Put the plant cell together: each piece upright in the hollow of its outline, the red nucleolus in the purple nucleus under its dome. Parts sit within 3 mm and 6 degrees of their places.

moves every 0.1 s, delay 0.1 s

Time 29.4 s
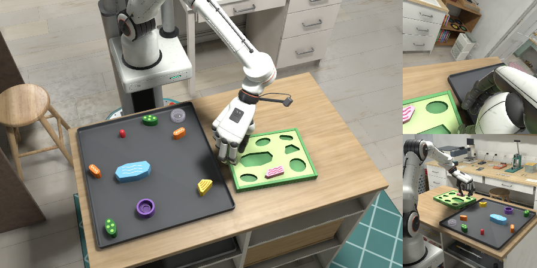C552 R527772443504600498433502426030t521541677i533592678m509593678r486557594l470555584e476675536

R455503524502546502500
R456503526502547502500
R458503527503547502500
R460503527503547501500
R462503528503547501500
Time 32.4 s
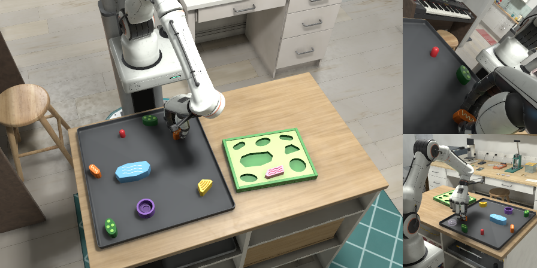C552 R480786477500600501439500579018t521547677i534586678m509585678r486557594l470555584e463674527

Rt501511497i499494499m500494498r500500496l501501496
Rr500500496l501501496
Ri499494498r500500496
Rr500501496l500501497
Rr500501496l500501497
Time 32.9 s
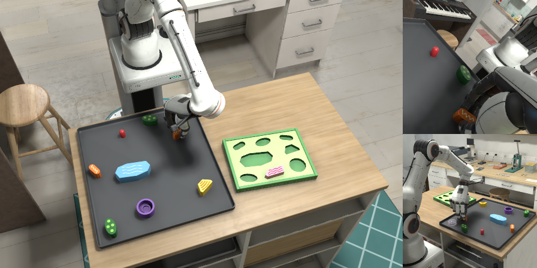C552 R480786477500600501439500579016t522548677i534586678m510585678r486557587l470556578e463674527

R500500498
R500491498r500501496l500501497
R502480498500499500500
R509471497500494500500
R518470497500487501500r499502498l500501498
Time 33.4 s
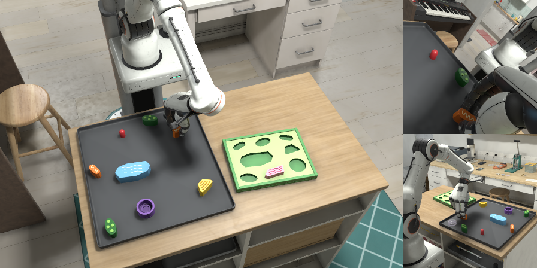C552 R480781477501600500439500579016t522548677i534586678m510585678r486558582l469558574e462673529

R534478495500476501500
R549490495500466501500
R560498495500459501500
R564500494500456500500
R566501494500454500500
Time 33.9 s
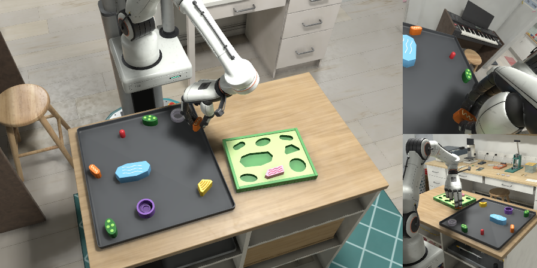C552 R504771476500600501405499531016t522548677i534586678m510585678r486560580l469559572e475674536

R566502494500453500500
R567502494499453499500
R566501494499454498500
R567500495499453498500
R567501495499453498500
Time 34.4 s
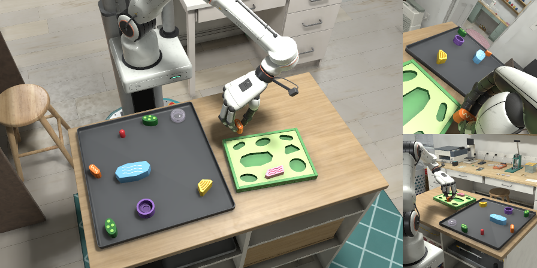C552 R536771474498600501411499455016t522548677i534586678m510585678r486560580l469559572e485677543

R566502495499454498500
R562504495499456498500
R553507496500462497500
R542508497500471497500
R526507497499482497500
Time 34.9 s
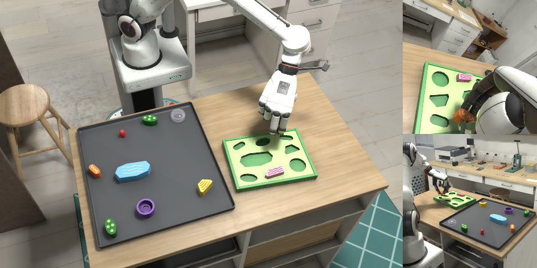C552 R569773473497600500472499404016t522548677i534586678m510585678r486560580l469559572e489679547

R512505498499492497500
R504503498
R502501498500499498500
hold
hold
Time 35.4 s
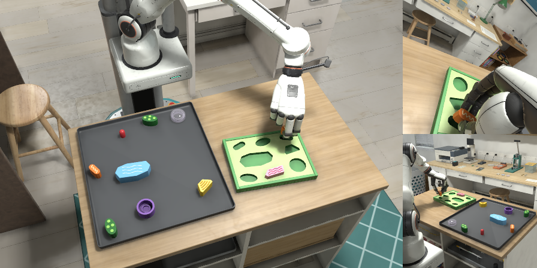C552 R576775472500600499489499401016t522548677i534586678m510585678r486560580l469559572e490679547

R500502498
hold
hold
R500502499
hold
hold
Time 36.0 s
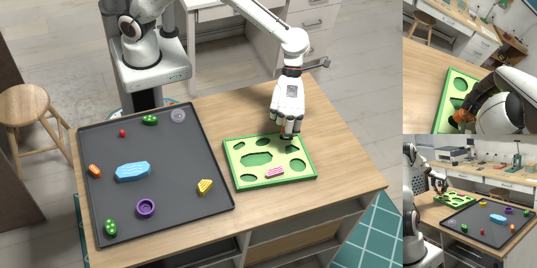C552 R576775472500600499489499401016t522548677i534586678m510585678r486560580l469559572e490679547

hold
R501507498
R500514498501499500500
R500515498
R500512498
R500510499
